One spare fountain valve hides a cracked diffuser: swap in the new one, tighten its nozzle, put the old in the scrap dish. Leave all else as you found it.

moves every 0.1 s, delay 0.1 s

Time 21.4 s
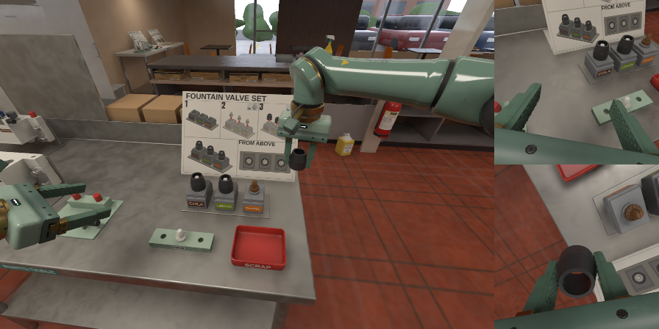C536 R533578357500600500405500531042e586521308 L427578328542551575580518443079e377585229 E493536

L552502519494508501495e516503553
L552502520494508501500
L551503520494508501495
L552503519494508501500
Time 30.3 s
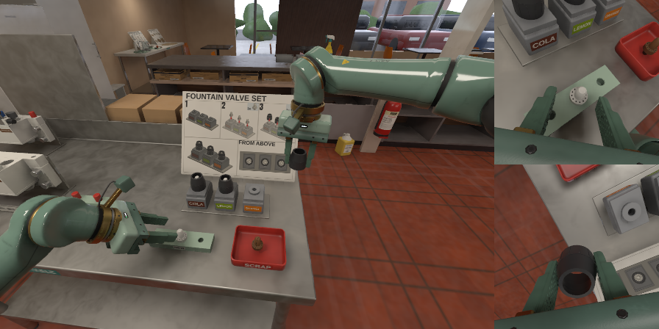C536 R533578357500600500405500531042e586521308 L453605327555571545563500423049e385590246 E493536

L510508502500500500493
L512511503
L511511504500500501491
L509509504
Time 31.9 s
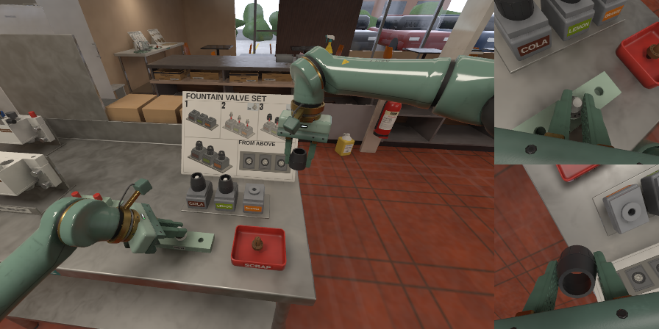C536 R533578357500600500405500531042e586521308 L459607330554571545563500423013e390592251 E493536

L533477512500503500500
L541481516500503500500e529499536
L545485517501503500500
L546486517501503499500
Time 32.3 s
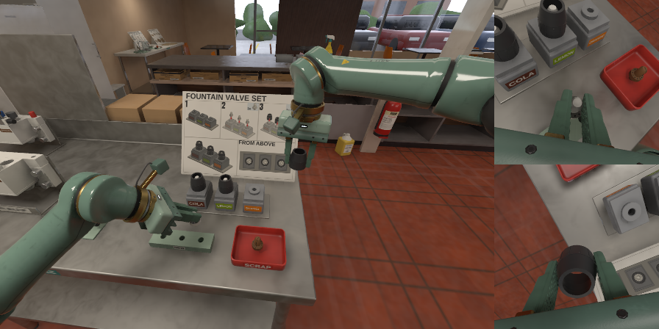C536 R533578357500600500405500531042e586521308 L474599336556571542560500420013e400590266 E493536

L547486517500503499500
L546486517500503500500
L544487519501503500500
L543488523501503500500
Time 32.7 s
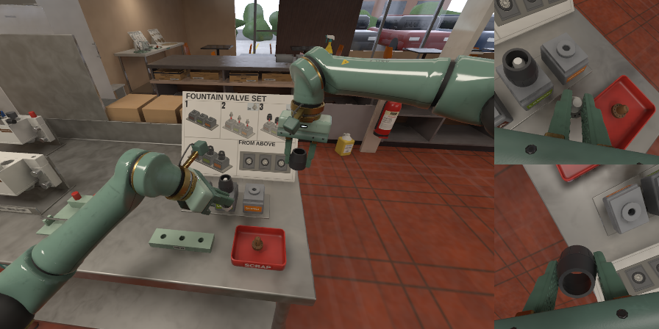C536 R533578357500600500405500531042e586521308 L493593344558571540556500417013e415586280 E493536

L535492530500502499500e533481524
L523497539500501499500
L511504538
L504510526
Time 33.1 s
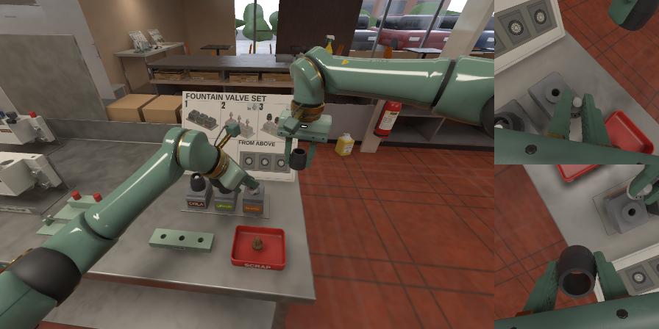C536 R533578357500600500405500531042e585521308 L506591358559571537554500416013e428578289 E493536

L500510512
L499506504
hold
hold
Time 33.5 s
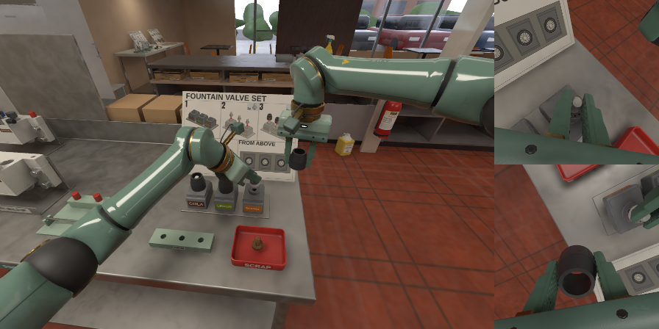C536 R533578357500600500405500531042e586521308 L506594363559571538554500416013e430578289 E493536

hold
hold
L499500499
L499502499
L500504499
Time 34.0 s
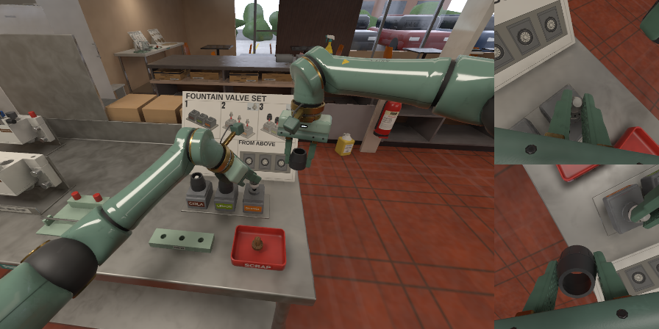C536 R533578357500600500405500531042e586521308 L506595363559571538554500416013e430578289 E493536

L500505500
L500505500
L500505499
L500505499
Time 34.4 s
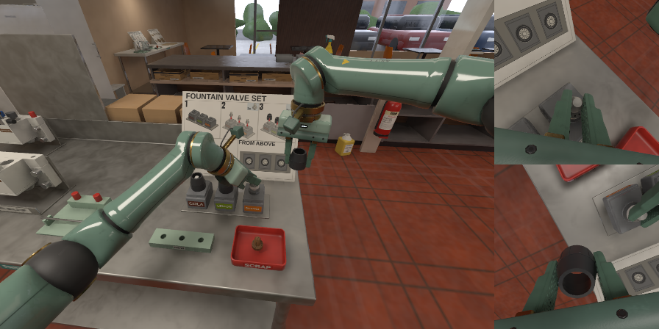C536 R533578357500600500405500531042e586521308 L506597363559571538554500416013e430580288 E493536

L500505499
L500505500
L500504500
hold
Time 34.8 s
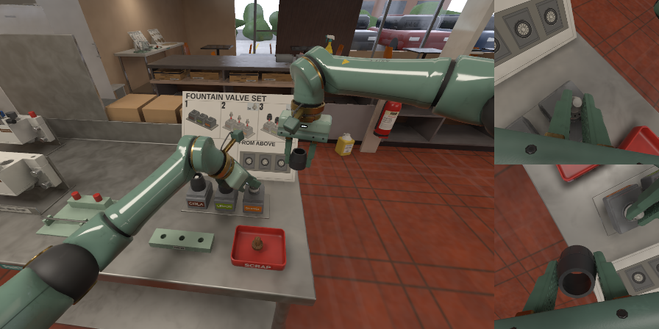C536 R533578357500600500405500531042e586521308 L506599363559571538554500416013e430580288 E493536

hold
L499501499500500500527
hold
L500501500
hold
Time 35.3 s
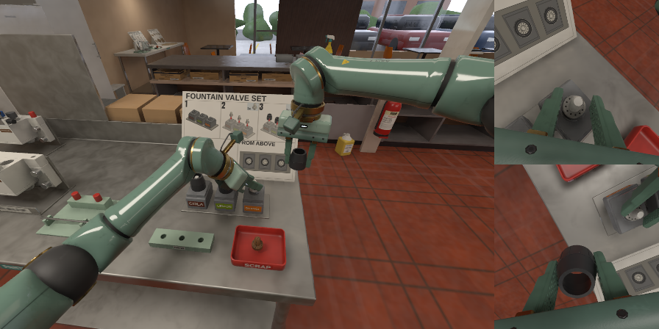C536 R533578357500600500405500531042e586521308 L506600363559571538554500416040e430581287 E493536

R498500500 L499497499
R487504501 L494489495
R473509502 L486480491
R460513504 L475475485
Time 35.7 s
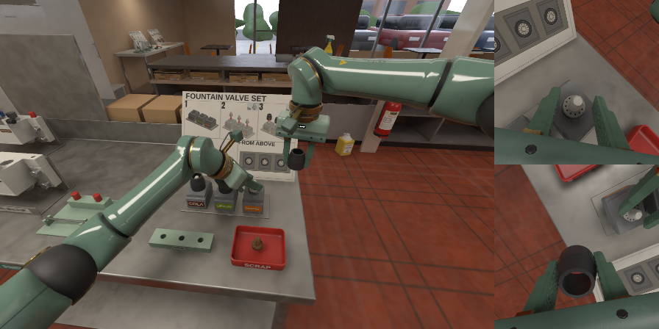C536 R529579358500600500405500531042e581522310 L504597362559571539554500416040e427580287 E493536

R452517505 L466475479
R452520504 L460482475
R458523503 L457489473e460504481
R473527502 L456493472e461506477
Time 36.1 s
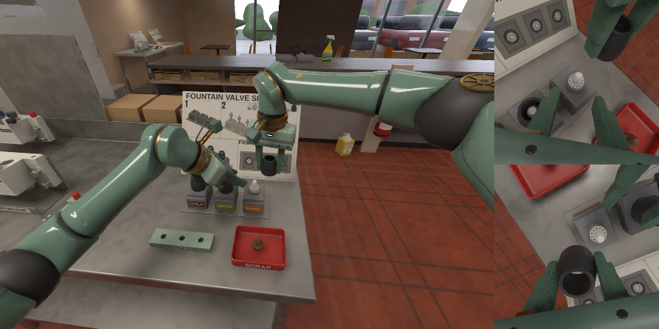C536 R510587359501600499405501531042e563528313 L490588353559570539555500416040e411579282 E493536

R489529501 L457494471
R498526501 L459495472
R501522500 L460495473500501501500
R500516499 L467496479
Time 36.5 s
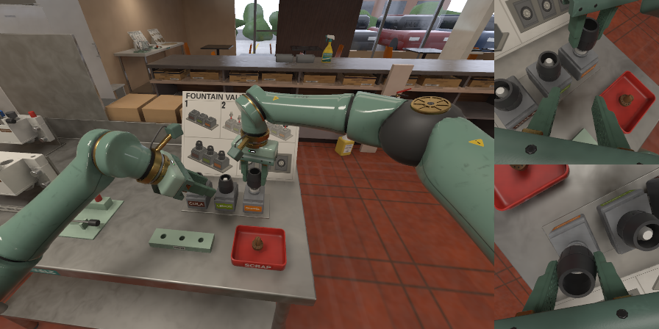C536 R505598360500600500405500531042e560535314 L472585341559570539555500416040e395580270 E493536

R500512499 L477497485
R501506500 L489498492
L497499497
hold
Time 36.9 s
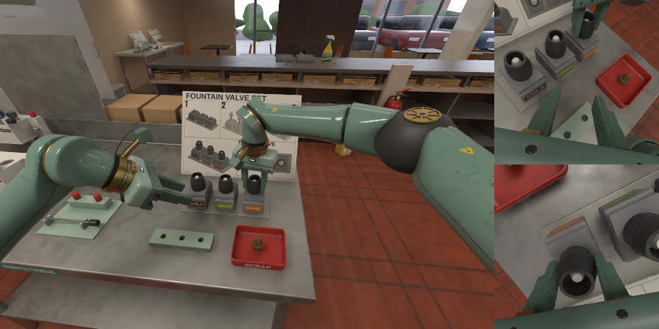C536 R505603360500600500405500532042e560536315 L464584336559571539554500416040e390579266 E493536

hold
R500501500501515500500 L500500500
R500501500501532500500
R500501500501545500500
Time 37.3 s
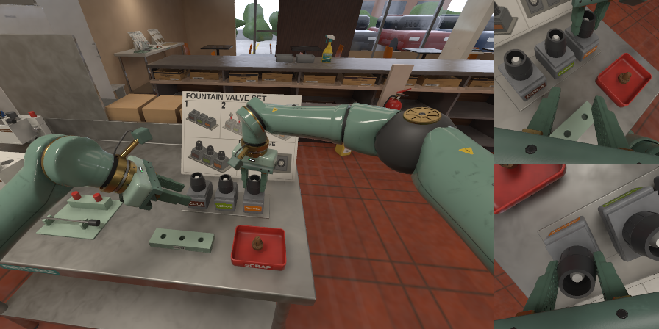C536 R505603360500600500411500545042e560537315 L464584336559571538554500416040e390579266 E493536

R501501500501553500500
R501501499501557501500
R501501499501558501500
R501501499501558501500e504508500
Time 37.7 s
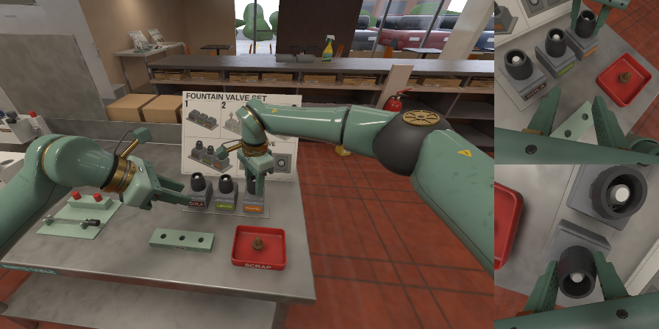C536 R506603360500600500467500594042e561538315 L464584336559571538554500416040e390579266 E493536

R501501499501557501500
R501501498501558500500
R501501498501557500500
R501501498502558500500
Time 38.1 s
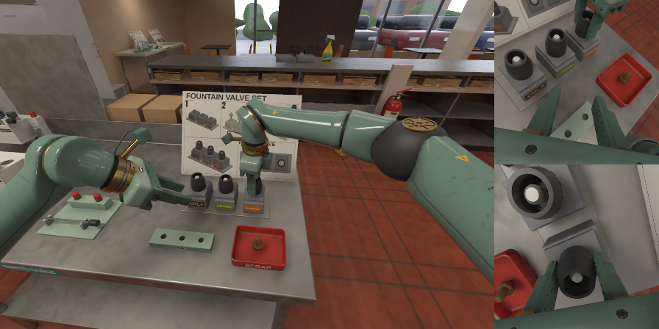C536 R505603360500600499547501588042e561541315 L464585336559571538554500416040e390579266 E493536

R501501497502557500500
R501501497501557500500
R501501497501558499500e501511500
R500501496501558499500
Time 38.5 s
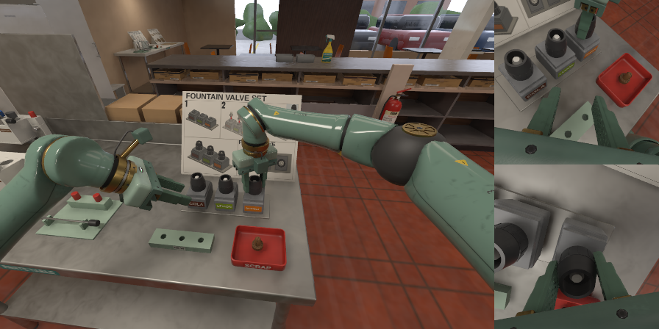C536 R505603360499600500597501524042e562544315 L464585336559571538554500416040e390579266 E493536

R500501496501557499500
R500501496501557499500
R499501496500557500500
R499502496500557500500
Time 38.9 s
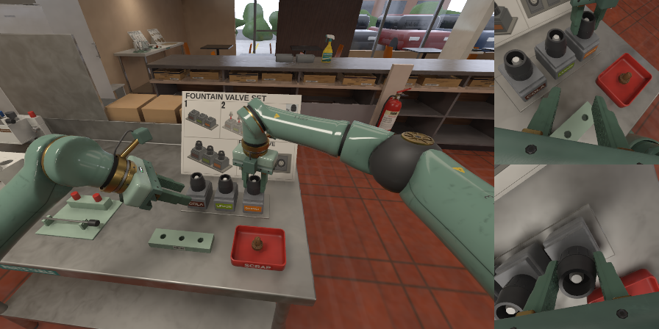C536 R506603360500600500583501444042e562547314 L464584336559571538554500416040e390579266 E493536

R499502496500557500500
R498502496500558500500
R498502497501557500500
R498501497501557500500
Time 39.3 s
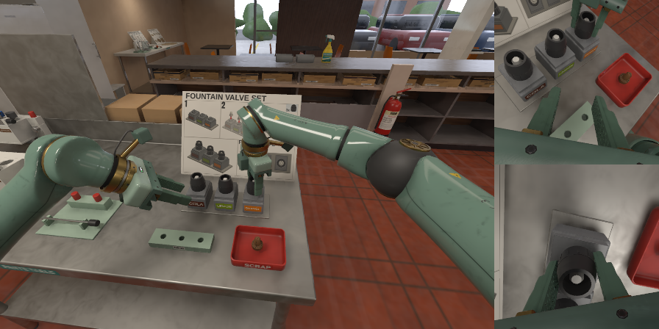C536 R506603360500600500514500401042e561550314 L464584336559571538554500416040e390579266 E493536

R498501497501556500500
R498501497501546500500
R498501498501533500514
R498501498501518500512
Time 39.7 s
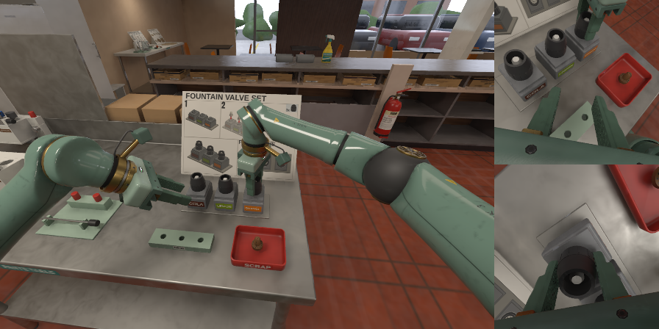C536 R506603360500600499445499416047e561553314 L464584336559571538554500416040e390579266 E493536

R499500499501503500500
R500499500501482500500
R501499500500463500500
R501499499499450500500e501495500
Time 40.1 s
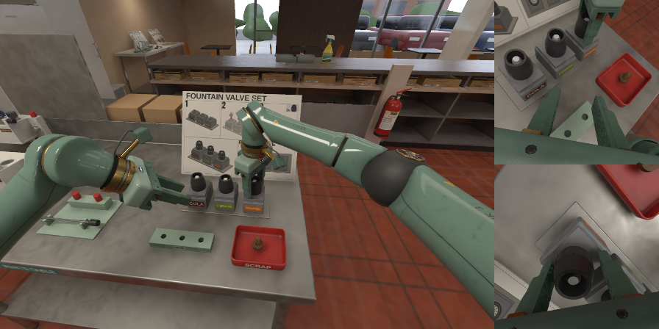C536 R505603360500600500452500412054e561552314 L464584336559571538554500416040e390579266 E493536

R500499500500445500500
R500499500500444500500
R500499500500443500500
R500499500499444500500
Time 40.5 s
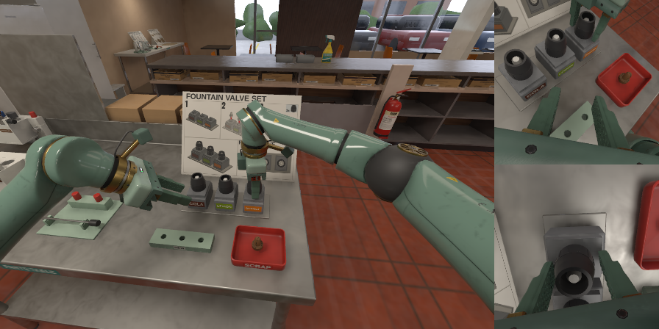C536 R505604360500600500531500405054e562549315 L464585336559571538554500416040e390579266 E493536

R500499500499444499500
R500499499500444500500
R500499499500443500500
R501499499500444500500
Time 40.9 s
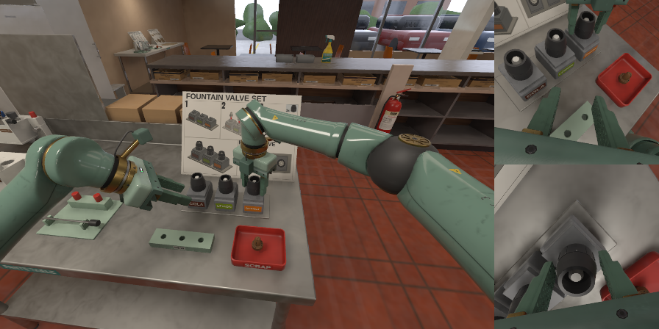C536 R505604360500600500591500458054e562546315 L464585336559571538554500416040e390579266 E493536

R501499500499444500500
R500499500499443500500
R500499500500443500500
R500499499500443500500e500497501
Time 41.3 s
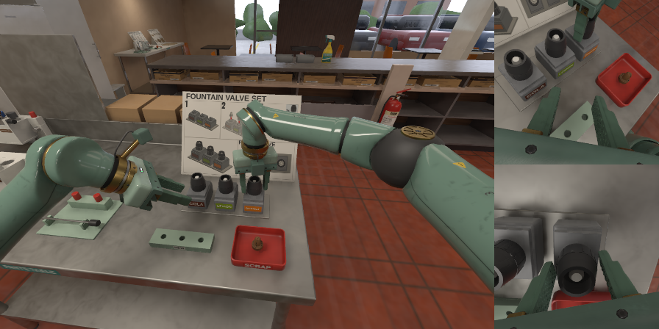C536 R505604360500600500592500539054e562542315 L464585336559571538554500416040e390579266 E493536

R500499499499444500500
R500499500499444499500
R500499500500443499500
R500500499500443500500
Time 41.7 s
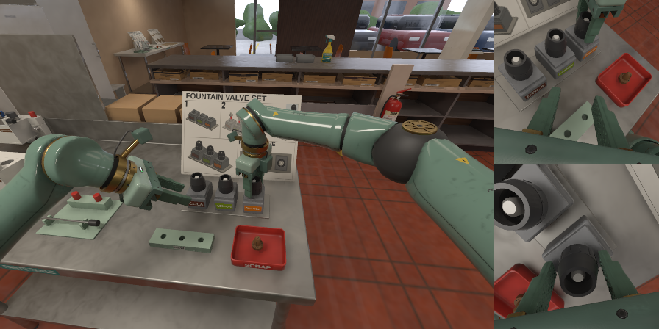C536 R505603360500600500533500594054e561540315 L464584336559571538554500416040e390579266 E493536

R501499499499445500500
R501499500499454500500
R500499500500468500500
R500500500500482500500
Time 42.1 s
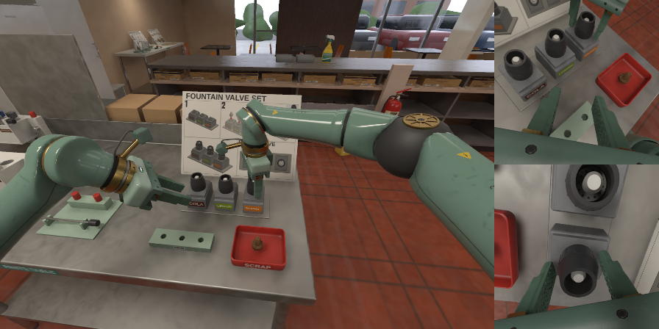C536 R506603360500600500462500593054e561538315 L464584336559571538554500416040e390579266 E493536

hold
hold
R500499499500501500460
R500499499500500500460
